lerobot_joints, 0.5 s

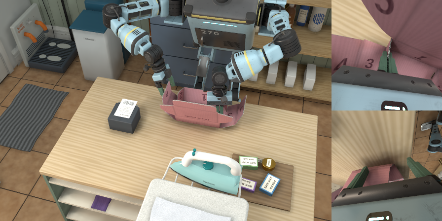R joints 131 57 -110 122 -91 53 -24, 466 -182 64, 15 38 -91, -99 7 -14, 108. L joints 139 17 -120 95 -94 67 -92, 574 93 60, 28 12 -95, 18 -98 -7, 2. Torso joints 332. Base. Camera 1757 226 1363, -65 -22 -73, -28 96 -4
{"right_j1.pos": 130.9, "right_j2.pos": 57.5, "right_j3.pos": -109.8, "right_j4.pos": 122.4, "right_j5.pos": -90.8, "right_j6.pos": 53.1, "right_j7.pos": -24.1, "right_grip.pos": 98, "left_j1.pos": 138.8, "left_j2.pos": 16.7, "left_j3.pos": -120.0, "left_j4.pos": 94.7, "left_j5.pos": -94.0, "left_j6.pos": 66.8, "left_j7.pos": -91.8, "left_grip.pos": 2, "t1.pos": 331.6, "forward.pos": 0.0, "left.pos": 0.0, "turn_left.pos": 0.0}

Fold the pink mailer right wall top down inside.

{"right_j1.pos": 132.7, "right_j2.pos": 47.0, "right_j3.pos": -110.0, "right_j4.pos": 129.4, "right_j5.pos": -112.9, "right_j6.pos": 57.1, "right_j7.pos": 3.8, "right_grip.pos": 98, "left_j1.pos": 140.5, "left_j2.pos": 16.5, "left_j3.pos": -124.2, "left_j4.pos": 105.4, "left_j5.pos": -111.2, "left_j6.pos": 65.2, "left_j7.pos": -73.2, "left_grip.pos": 0, "t1.pos": 330.5, "forward.pos": -0.1, "left.pos": 0.0, "turn_left.pos": 0.0}
